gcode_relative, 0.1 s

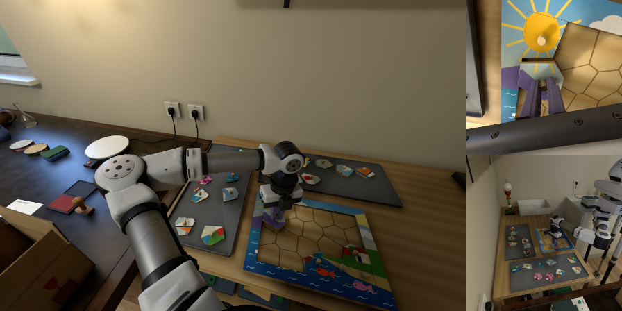R 613 -58 49, -7 -2 -100, 37 -93 -1, 11. Base. Camera 255 15 561, 77 14 -62, 18 -98 0

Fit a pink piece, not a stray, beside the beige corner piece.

G91 G1 X0.0 Y0.0 Z0.0 A0.0 B0.0 C0.0 S0.2
